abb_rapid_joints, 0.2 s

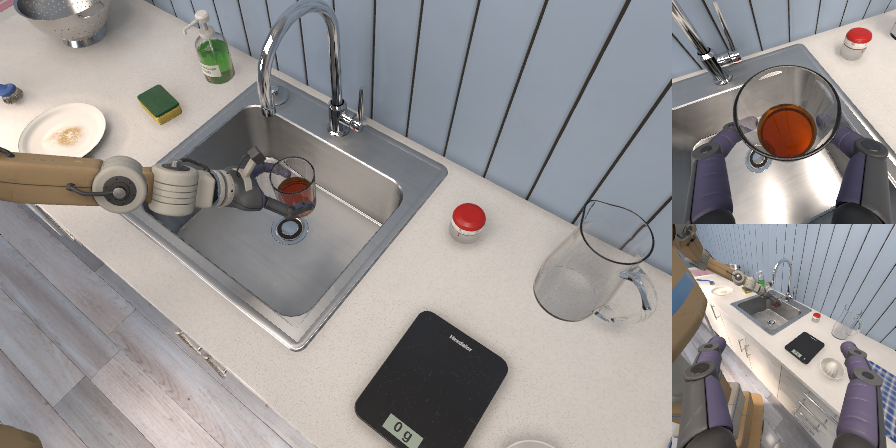R joints 50 53 -24 123 -62 26 163, 339 -116 1364, 6 94 -34, 100 -5 5, 126, tips 0 -74 146, 0 74 147. L joints -39 51 14 98 -1 -24 153, 336 627 1027, 72 35 -60, 41 -91 -4, 66, tips 0 45 146, 0 -38 146. Torso joints 736. Camera 378 96 1725, 3 54 -84, 99 -12 -4
T_ROB_R: MoveAbsJ [50.1,53.3,-24.2,123.4,-62.1,25.7,163.3], vmax, fine, tool0;
T_ROB_R: g_MoveTo 126.1;
T_ROB_R: Set_thumb [0.0,-74.4,146.1];
T_ROB_R: Set_index [0.0,73.6,146.7];
T_ROB_L: MoveAbsJ [-39.3,50.8,13.5,97.8,-0.6,-24.0,152.6], vmax, fine, tool0;
T_ROB_L: g_MoveTo 66.3;
T_ROB_L: Set_thumb [0.0,44.9,145.9];
T_ROB_L: Set_index [0.0,-37.9,146.3];
Set_torso [736.2];

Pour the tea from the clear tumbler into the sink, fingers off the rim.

T_ROB_R: MoveAbsJ [50.2,53.2,-24.2,123.3,-62.2,25.6,163.2], vmax, fine, tool0;
T_ROB_L: MoveAbsJ [-45.9,52.5,16.0,97.3,2.0,-21.1,146.3], vmax, fine, tool0;
T_ROB_L: g_MoveTo 51.6;
T_ROB_L: Set_thumb [0.0,17.9,141.1];
T_ROB_L: Set_index [0.0,-0.5,135.3];
